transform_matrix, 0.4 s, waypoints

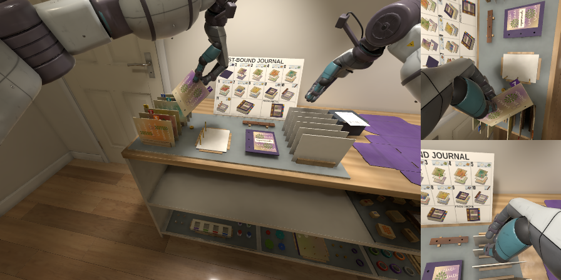R 878 -247 195, -4 42 -91, 91 -36 -21, 13, tips 22 42 153, 30 75 155, 6 75 154. L 818 160 248, -21 64 -74, -61 51 61, 0, tips 22 -49 153, 29 -67 154, 6 -68 154. Base. Camera 266 16 415, 78 15 -61, 18 -98 0
right matrix: 0.417 0.908 -0.039 0.878 0.831 -0.364 0.421 -0.247 0.368 -0.208 -0.906 0.195; gripper: 0.013; thumb: 0.022 0.042 0.153; index: 0.030 0.075 0.155; middle: 0.006 0.075 0.154
left matrix: -0.765 -0.608 -0.214 0.818 -0.580 0.506 0.638 0.160 -0.280 0.612 -0.740 0.248; gripper: 0.000; thumb: 0.022 -0.049 0.153; index: 0.029 -0.067 0.154; middle: 0.006 -0.068 0.154
base: 0.000 0.000 0.000

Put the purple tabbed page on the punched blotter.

right matrix: 0.049 0.998 0.043 0.911 0.977 -0.057 0.207 -0.321 0.209 0.032 -0.977 0.170
left matrix: -0.961 -0.246 -0.125 0.809 -0.227 0.443 0.867 0.087 -0.158 0.862 -0.482 0.173; thumb: 0.023 -0.060 0.149; index: 0.030 -0.060 0.152; middle: 0.006 -0.064 0.152
